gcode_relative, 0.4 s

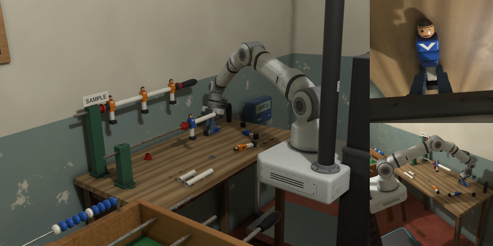R 706 -152 17, -3 31 -95, -100 -8 0, 17. Base. Camera -644 1293 692, 69 -65 -30, -70 -71 -5

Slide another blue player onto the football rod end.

G91 G1 X-5.2 Y0.3 Z32.3 A-2.5 B-0.9 C2.5 S11.0
